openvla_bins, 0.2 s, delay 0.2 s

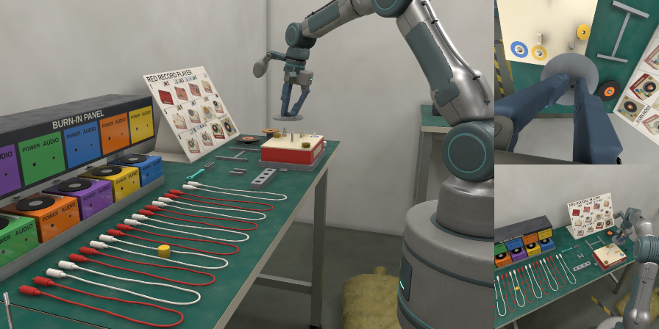R 128 -171 1445, -16 92 36, -89 -29 36, 14. Base. Camera 382, -1 -96 -29

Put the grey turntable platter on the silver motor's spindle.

128 137 99 129 123 127 0 128 128 128
